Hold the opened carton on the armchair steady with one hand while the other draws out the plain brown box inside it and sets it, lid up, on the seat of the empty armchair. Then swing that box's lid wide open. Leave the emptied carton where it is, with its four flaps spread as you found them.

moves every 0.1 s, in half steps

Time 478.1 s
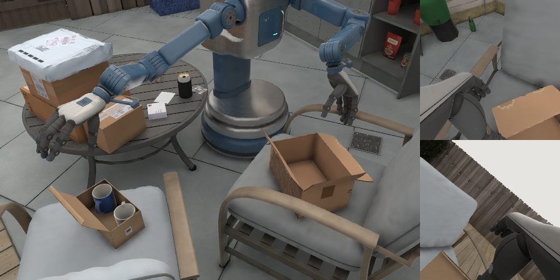C539 R384676461462584461454446429137t522484675i530647677m505649678r482650672l460648646e431679612 L629721556468582453414453478122t521505676i530362678m506362678r482361673l461362651e675666677

hold
hold
hold
hold
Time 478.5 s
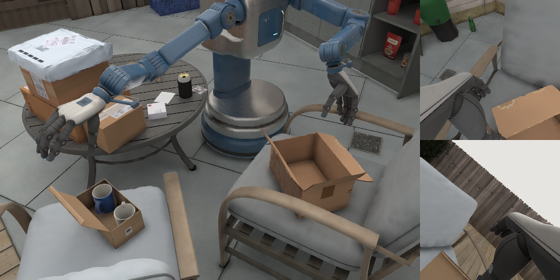C539 R384676461462584461454446429137t522484675i530647677m505649678r482650672l460648646e431679612 L629721556468582453414453478122t521505676i530362678m506362678r482361673l461362651e675666677

hold
hold
hold
hold
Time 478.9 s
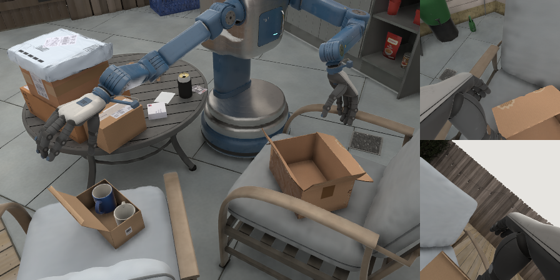C539 R384676461462584461454446429137t522484675i530647677m505649678r482650672l460648646e431679612 L629721556468582453414453478122t521505676i530362678m506362678r482361673l461362651e675666677

done
